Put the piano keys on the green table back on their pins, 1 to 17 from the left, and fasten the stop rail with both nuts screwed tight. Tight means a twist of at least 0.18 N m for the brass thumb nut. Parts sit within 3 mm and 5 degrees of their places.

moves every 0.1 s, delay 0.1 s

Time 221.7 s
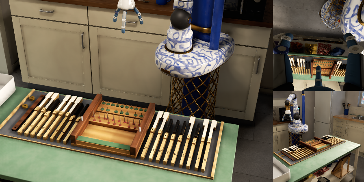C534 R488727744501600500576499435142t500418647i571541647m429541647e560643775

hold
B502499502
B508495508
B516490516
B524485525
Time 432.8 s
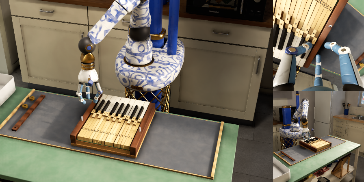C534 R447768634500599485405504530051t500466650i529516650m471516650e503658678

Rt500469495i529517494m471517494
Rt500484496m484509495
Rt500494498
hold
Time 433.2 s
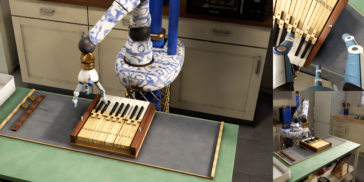C534 R447768634500599485405504530142t500420647i569540647m432539647e503658678

hold
R492500501t500506500i497498500m503499500
R483500502501500500500t500512500i492495500m508496500
R471500503t500512500i489494500m510494500
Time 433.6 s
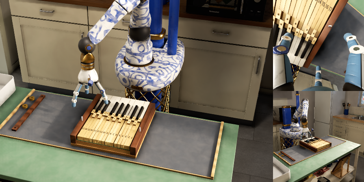C534 R446768634500599485405504530142t500419647i570540646m430540647e502658678

R462499503501500500500t500509500i490494500m510494500e481513485
R456500504502500500500t500506500i490494500m509494500
R455500504t500505500i489494500m510495500
R455500504502500501500t500505500i489494500m510495500
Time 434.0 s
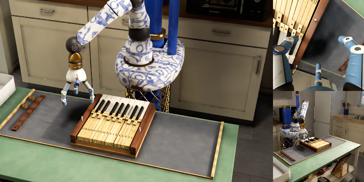C534 R429768635500599488405504530114t500434647i555532647m444532647e492665670

R454499504502500501500t500506500i489494500m510495500
R455500504502500501500t500507500i489494500m510494500
R455500504502500500500t500508500i490494498m510494500
R455500504502499500500t500509499i490494493m510494496
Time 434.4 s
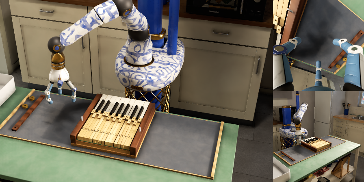C534 R411768637500600491405503530089t500442647i542524646m456526647e479673667

R454500504503499501500t500509500i490494490m510494492
R455500504502500501500t500509500i489494489m510494488
R456501504502500500500t500510496i496498494m510494489
R456505504502500500500t500512491i497498496m504498494e464533502
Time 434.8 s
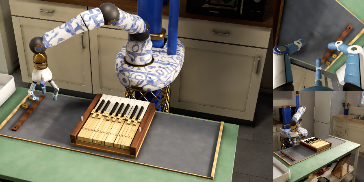C534 R394768638501600495404502529064t500452647i530517637m468519639e467680666

R457511504502500501500t500512488i497498498m503498497
R461519503502500501500t500511490
R466527503t500508498i495497497m507496497
R475536502501500501500t500496503i499500500m501499500
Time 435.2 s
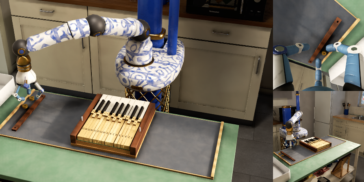C534 R375774640501600499404502529044t500469634i525515633m474515632e448700669

R484540501501499501500t500498500
R491538499501499501500t500501496
R496532499t500503497i499499499m501499499
R499524500500500500500t500507497i491494495m509495495
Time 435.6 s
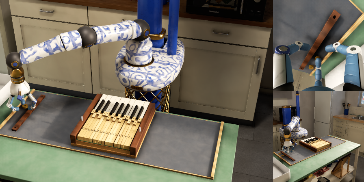C534 R368789641501600501404501528043t500469633i524514632m475514632e442712671

R500515499t500501499i501500500m499501500
R500508499t500501500m497502502
hold
hold
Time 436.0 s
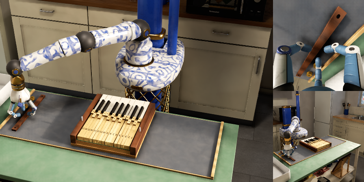C534 R368795641501600501404501529040t500471632i524513632m476514632e441715671

hold
hold
R500503500
R499506500
R499509500500501500500
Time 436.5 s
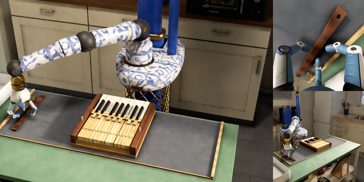C534 R368796641501600501404501529041t500471633i525514632m475514633e441716671

R500510501
R500510501
R500507500
hold
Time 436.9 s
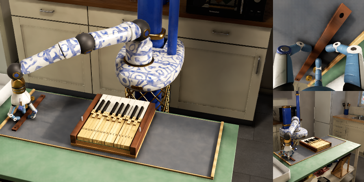C534 R368800641501600501404501529041t500472633i525514632m475514633e440717671

Rt500504500i498499501m502499500
Rt500509500i493496500m507496500
Rt500512500i490494500m510494500
Rt500510500i490494500m510494500
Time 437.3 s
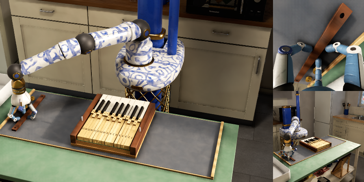C534 R368800641501600501404501529033t500477633i522513632m478513633e440718671

Rt500496500i502501500m510493500
Rt500500497i497496497m503496497
Rt500507494i490492492m509493491
Rt500514491i483490487m515490486
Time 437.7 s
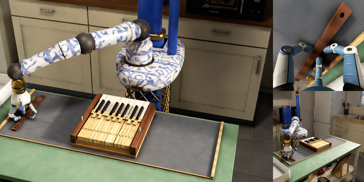C534 R368800641501600501404501530028t500475633i519511632m484510633e440718671

Rt500514492i485490488m515490487
R499499500t500516492i489489491m512488491
R499496500i494489496m506488495
R500492500i496488496m504488496
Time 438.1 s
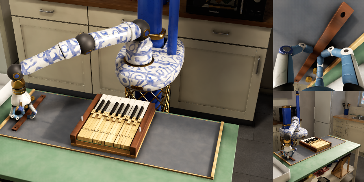C534 R368800641501600501404501529017t500477632i508510627m493510627e440718671

R500488500t500517490m503488494
R500486500
R500487500
R501490500i497487494m503487493
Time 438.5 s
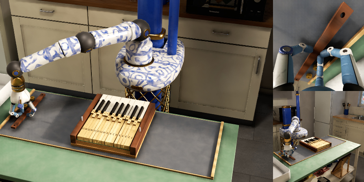C534 R368795641501600501404501529016t500477633i507510628m493510629e441714671

R500493500
Rt500517489i498487495m502486494
hold
hold
